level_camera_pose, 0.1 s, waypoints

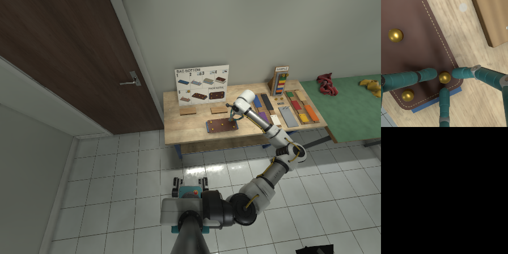R 330 894 504, 1 100 8, 75 -6 66, 25, tips 0 -19 200, 17 9 200, -16 9 199. Base. Camera 1781, 0 90 44, 100 0 0
R583724376501600508575494566025t500500500i500500500m500500500 B500500500

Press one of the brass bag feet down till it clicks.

R582716372508593537574470560025i498499500 B499500500
